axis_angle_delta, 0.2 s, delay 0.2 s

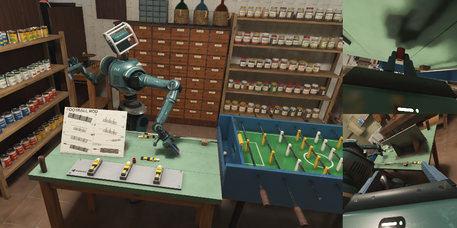R 316 -241 354, 10 93 -36, 89 -25 -38, 110. L 20 689 38, -46 48 -75, -71 -70 -1, 21. Base. Camera 864 1650 927, -57 -70 -44, -79 61 4

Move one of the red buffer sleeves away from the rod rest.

right position: 0.0 0.0 0.0
left position: 0.0 0.0 -0.5; rotation: -0.48 -0.68 -0.56 0.1; gripper: 1.5
base: 0.0 0.0 0.0
